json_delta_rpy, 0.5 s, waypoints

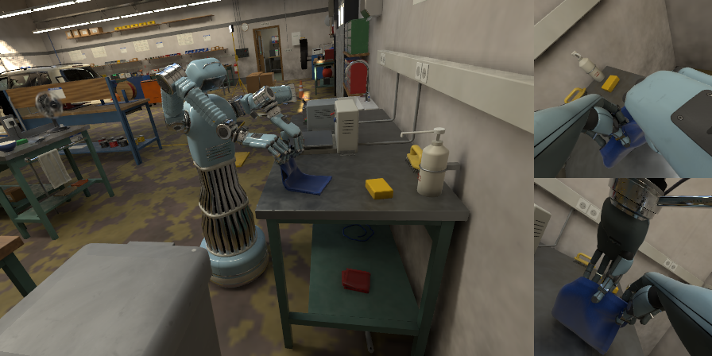R 649 39 1011, 14 26 -95, 84 47 26, 0, tips 15 79 126, 22 94 127, 6 93 127, -11 91 122, -28 92 106. L 626 92 1013, -28 -15 -95, -84 -44 32, 0, tips 16 -78 125, 24 -94 128, 8 -95 128, -11 -90 122, -28 -93 106. Camera 1452 -525 1417, -77 46 -44, 56 82 -12

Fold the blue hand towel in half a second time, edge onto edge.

{"right": {"position": {"x": -30.6, "y": -16.5, "z": -10.9}, "rotation": {"roll": -0.1, "pitch": 0.3, "yaw": 0.1}, "thumb": {"thumb_x": 3.5, "thumb_y": 24.3, "thumb_z": -11.1}, "index": {"index_x": -0.3, "index_y": -14.4, "index_z": -5.0}, "middle": {"middle_x": -0.3, "middle_y": -10.0, "middle_z": -2.9}, "ring": {"ring_x": 0.0, "ring_y": 0.2, "ring_z": 0.1}, "little": {"little_x": 0.1, "little_y": 0.7, "little_z": -0.1}}, "left": {"position": {"x": -30.5, "y": -16.3, "z": -10.0}, "rotation": {"roll": 0.0, "pitch": 0.4, "yaw": -0.1}, "thumb": {"thumb_x": 3.3, "thumb_y": -24.5, "thumb_z": -9.2}, "index": {"index_x": -2.2, "index_y": 14.5, "index_z": -5.6}, "middle": {"middle_x": -1.4, "middle_y": 9.9, "middle_z": -4.1}, "ring": {"ring_x": 0.0, "ring_y": -0.6, "ring_z": 0.0}, "little": {"little_x": 0.1, "little_y": -0.7, "little_z": -0.1}}}
